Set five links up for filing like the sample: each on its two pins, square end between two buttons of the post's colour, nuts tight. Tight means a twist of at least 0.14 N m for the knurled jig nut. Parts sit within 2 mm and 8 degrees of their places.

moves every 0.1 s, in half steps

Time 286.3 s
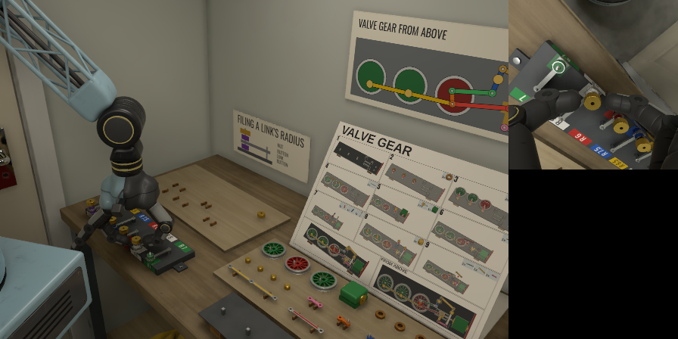C527 R441648451500600500400500506028t500473657i530620661m500524659r470621660e367491433

Rr500503497
R501494498i500502498r500505496
R503480499
R509464505500498500500
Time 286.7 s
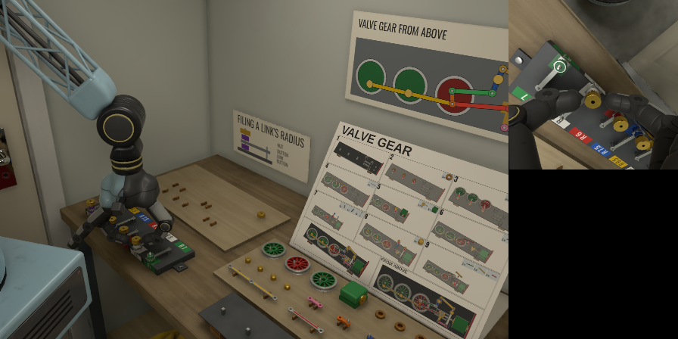C527 R441647451500600500400500506028t500473657i530624658m500525660r470623659e367490432

R526454515500490500500r500501499
R550454529500480500500
R581466544500470500500
R604482556500462500500
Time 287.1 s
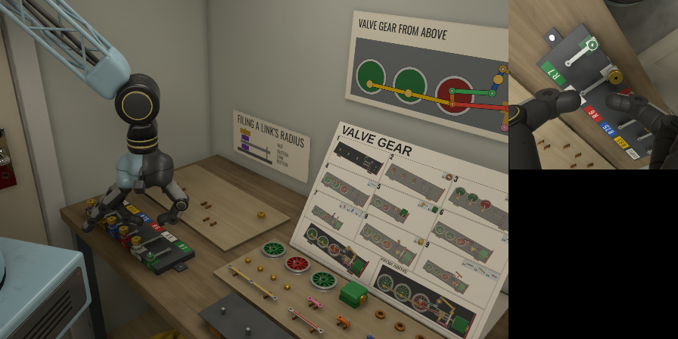C527 R451637457500600501400500492028t500474657i530624657m500525660r470625657e373486432

R616494563500458500500
R619498567500458500500
R619498567501458498500
R620500565501456498500
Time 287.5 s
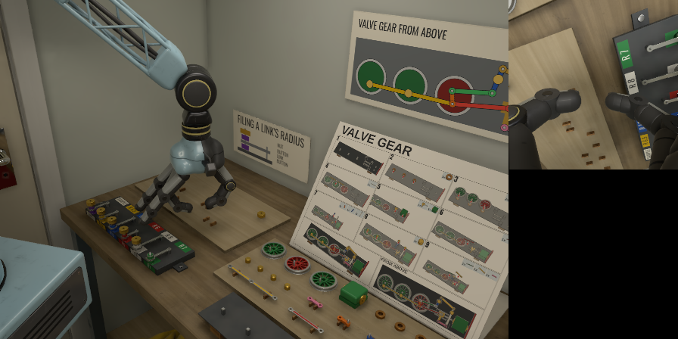C527 R473636469499600500406499465028t500474657i530624657m500525660r470625657e393492443

R617502566501456498500
R613508564503458499500
R601520556503462499500
R584536546503470499500
